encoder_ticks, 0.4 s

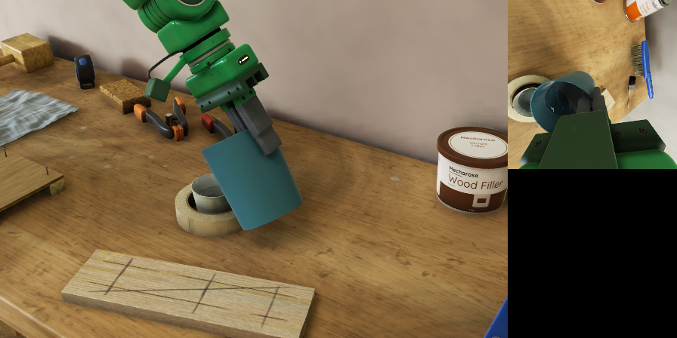R joints -36 10 -11 22 -12 15 -11, 620 423 150, 55 -6 -83, 77 -35 53, 8. Camera 851 -266 531, -29 82 -50, 95 32 -3
1639,2159,1919,2294,1916,2214,1928,8

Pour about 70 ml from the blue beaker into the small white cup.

1634,2190,2034,2243,1929,2272,1830,5
